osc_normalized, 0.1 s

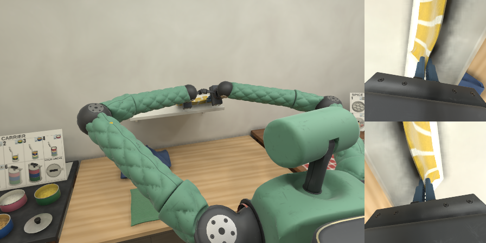R 935 19 412, 83 17 -52, 53 4 85, 4. L 923 174 411, 85 -4 -53, -53 -4 -85, 6. Base. Camera -326 397 850, 90 -15 -41, -17 -98 -2

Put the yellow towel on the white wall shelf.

[0.002, 0.000, 0.002, 0.000, 0.000, 0.000, 0.65, -0.005, 0.001, 0.001, -0.003, 0.003, 0.000, 0.78, 0.000, 0.000, 0.000]
